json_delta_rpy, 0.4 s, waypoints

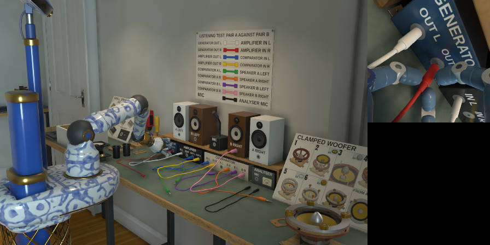R 730 279 30, 86 0 -51, 25 -87 43, 19, tips 0 -17 132, 15 9 132, -15 8 133. Base. Camera -594 -1432 642, 63 75 -20, 77 -64 0

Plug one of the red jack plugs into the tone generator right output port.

{"arm": {"position": {"x": -1.3, "y": 0.0, "z": -0.8}, "rotation": {"roll": -0.1, "pitch": -1.0, "yaw": 0.0}, "grip": 0.07, "thumb": {"thumb_x": 0.0, "thumb_y": 4.4, "thumb_z": 0.3}, "index": {"index_x": -3.9, "index_y": -2.2, "index_z": -0.1}, "middle": {"middle_x": 4.3, "middle_y": -2.3, "middle_z": 0.0}}, "base": {"forward": -0.1, "left": -0.1, "turn_left": 0.0}}
